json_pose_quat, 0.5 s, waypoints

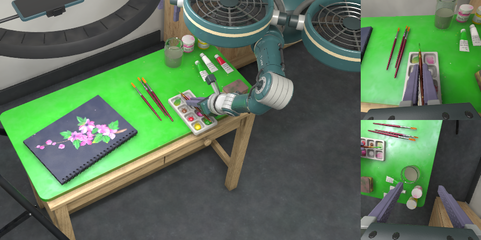R 350 -9 779, -1 15 -99, 76 -64 -10, 80. L 203 243 632, 61 -46 -65, -61 -80 0, 7. Camera 53 1332 1917, 10 -61 -78, -97 -22 5
{"right": {"position": [0.350, -0.009, 0.779], "rotation": [0.070, -0.905, -0.420, -0.026], "gripper": 0.080}, "left": {"position": [0.203, 0.243, 0.632], "rotation": [0.133, 0.859, -0.291, 0.399], "gripper": 0.007}}

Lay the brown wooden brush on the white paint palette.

{"left": {"position": [0.202, 0.244, 0.611], "gripper": 0.005}}
